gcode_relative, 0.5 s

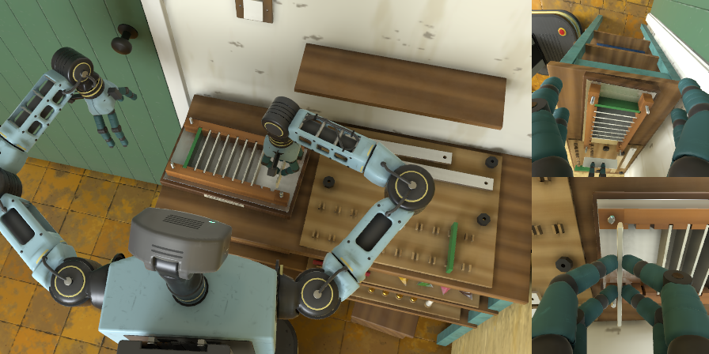R 428 -156 133, -1 -1 -100, 23 97 -1, 0, tips 19 -8 130, 19 8 130, -19 7 131, -19 -9 131. L 512 246 185, -1 -24 -97, 100 -1 0, 112, tips 19 66 131, 19 -66 131, -19 -66 131, -19 66 131. Base. Camera -209 -183 1409, 43 5 -90, 5 -100 -3

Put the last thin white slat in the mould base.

T1 G91 G1 X10.0 Y25.0 Z-26.9 A-0.4 B0.0 C-0.4 S0.0
T2 G91 G1 X0.0 Y0.4 Z-0.1
